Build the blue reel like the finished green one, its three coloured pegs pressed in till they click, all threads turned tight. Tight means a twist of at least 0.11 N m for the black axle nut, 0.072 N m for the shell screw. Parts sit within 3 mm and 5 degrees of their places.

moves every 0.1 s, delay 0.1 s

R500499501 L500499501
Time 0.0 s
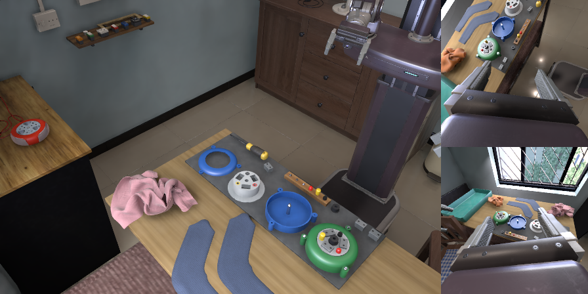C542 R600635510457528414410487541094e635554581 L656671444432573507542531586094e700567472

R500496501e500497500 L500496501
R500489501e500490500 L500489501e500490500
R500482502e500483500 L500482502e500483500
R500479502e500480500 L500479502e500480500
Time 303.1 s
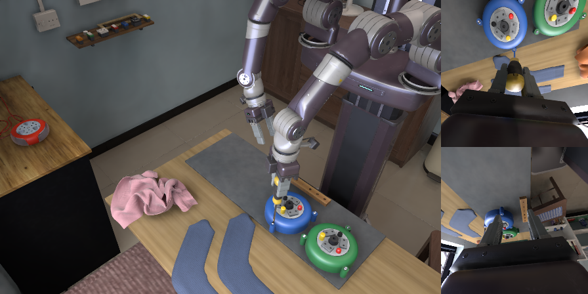C542 R545706492530590468573500568053e544588522 L547694423500600501546500411031e592590449

L501498501500442501500
L502499500500442501500
L502499500501442500500
L502499501501442500500
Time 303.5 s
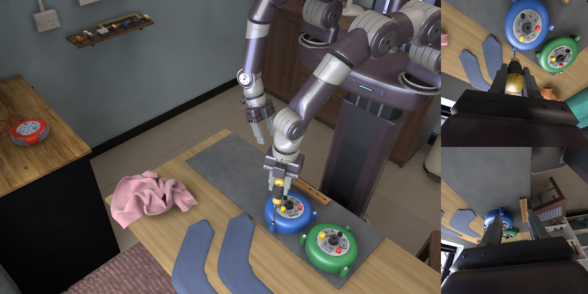C542 R545706492530590468573500568053e544588522 L547694423500600500598500481031e592590449

L501499501500442501500
L501499501500442501500
L502499501501442501500
L502499500501446500500
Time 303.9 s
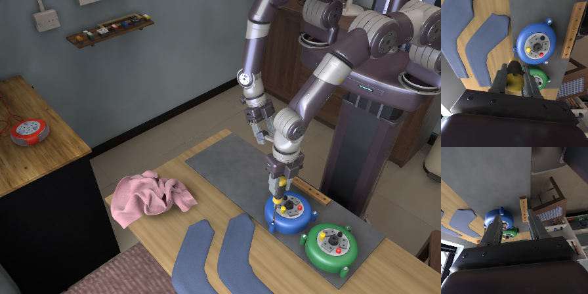C542 R545706492530590468573500568053e544588522 L547694423499600500576500565031e592590449

L501502500500467500500
L501505501
L501504501
L501503500500500500500
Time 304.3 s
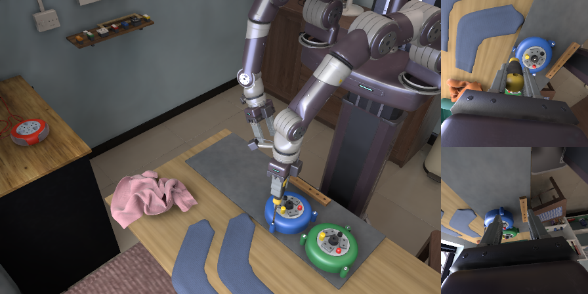C542 R545706492530590467573500568053e544588522 L547695423500600500554500584031e592590449

hold
hold
L502503500499525500500
L502503500499550500500
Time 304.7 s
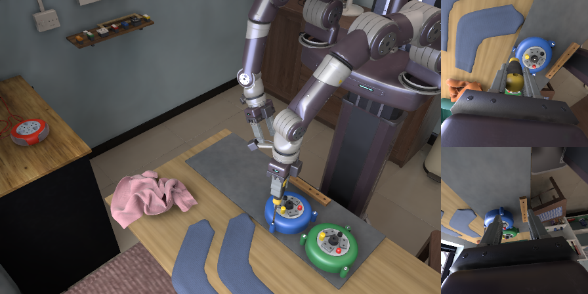C542 R545706492530590468573500568053e544588522 L547695423500600500559500581031e592591449

L501502500499558500500
L501502500499559500500
L501502500499559500500
L501502500499559500500
